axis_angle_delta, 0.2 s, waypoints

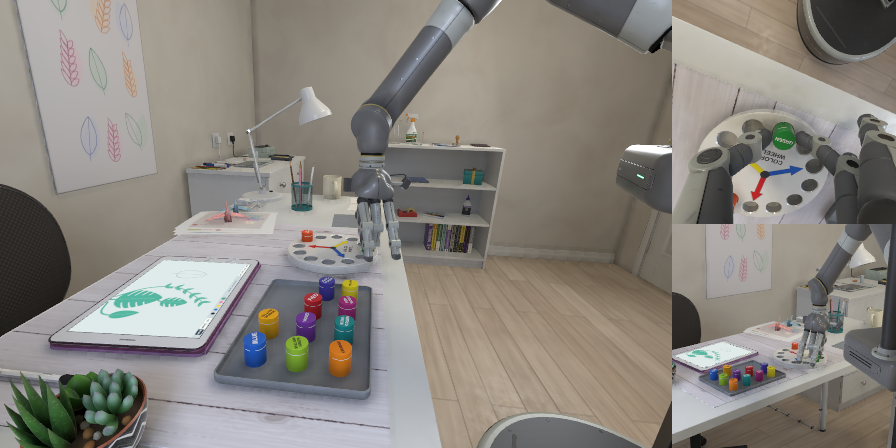R 618 26 50, -4 4 -100, -67 74 5, 30, tips 0 -28 175, 30 103 173, 0 25 177, -30 96 176. Base. Camera 323 730 323, 46 -84 -30, -87 -49 3

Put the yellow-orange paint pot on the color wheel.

position: 0.0 0.0 0.2; gripper: 3.4; thumb: 0.0 -0.3 0.0; index: 0.0 1.2 -0.8; middle: 0.0 0.4 0.0; ring: 0.0 1.6 -0.9
